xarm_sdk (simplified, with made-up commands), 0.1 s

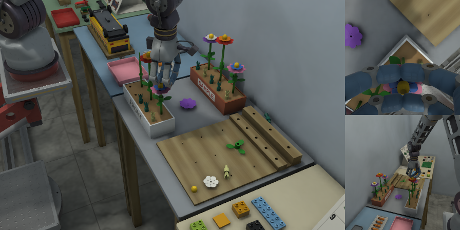R 616 -357 175, 0 1 -100, -71 -70 -1, 0, tips 18 -8 130, 18 5 130, -18 6 130, -18 -6 130. Base. Camera 282 -1105 734, 33 69 -64, 90 -43 0
arm.set_servo_cartesian([615.7, -357.5, 175.0, -179.4, 0.5, -45.3])
arm.set_gripper_position(0)
arm.move_thumb(17.9, -7.9, 130.3)
arm.move_index(18.4, 4.9, 130.5)
arm.move_middle(-18.4, 6.1, 130.4)
arm.move_ring(-18.4, -6.4, 130.3)
base.move(0.0, 0.0, 0.0)

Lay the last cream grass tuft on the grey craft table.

arm.set_servo_cartesian([618.1, -367.3, 185.4, -179.8, 0.0, -47.3])
arm.set_gripper_position(52)
arm.move_thumb(17.9, -15.9, 130.3)
arm.move_index(18.4, 14.4, 130.4)
arm.move_middle(-18.4, 14.6, 130.4)
arm.move_ring(-18.4, -14.9, 130.3)
